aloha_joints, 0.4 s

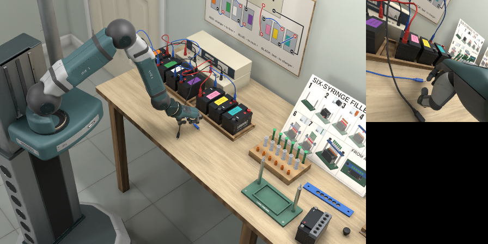R joints -59 50 114 -26 19, 327 487 825, -11 20 -97, 72 69 6, 12, tips 17 28 106, 18 66 108, 6 44 74. Torso joints 677. Base. Camera 1152 -749 2226, -42 60 -68, 81 58 2
[-1.024, 0.876, 1.986, -0.453, 0.334, 0.12, 0.017, 0.028, 0.106, 0.018, 0.066, 0.108, 0.006, 0.044, 0.074, 0.677, 0.000, 0.000, 0.000]

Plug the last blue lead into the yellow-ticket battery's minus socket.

[-1.034, 0.888, 1.847, -0.299, 0.034, 0.12, 0.017, 0.028, 0.106, 0.018, 0.066, 0.108, 0.006, 0.043, 0.074, 0.677, 0.000, 0.000, 0.000]
